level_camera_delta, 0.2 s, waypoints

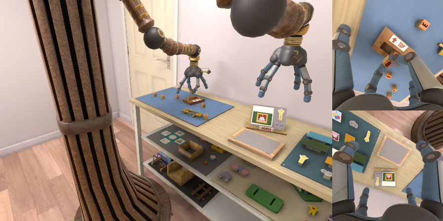R 478 255 763, 0 100 0, -43 0 90, 195, tips 0 -110 179, 109 0 179, 0 109 179, -109 0 179. L 194 449 1348, 0 100 -1, 44 -1 -90, 20, tips 0 21 178, 127 0 172, 0 -19 178, -125 0 172. Base. Camera 539, 0 42 91, 100 1 0

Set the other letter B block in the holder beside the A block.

R500500500t500500500m500500500 L514507491501488500486t500489494i493500504m500517491r508500504 B500500500
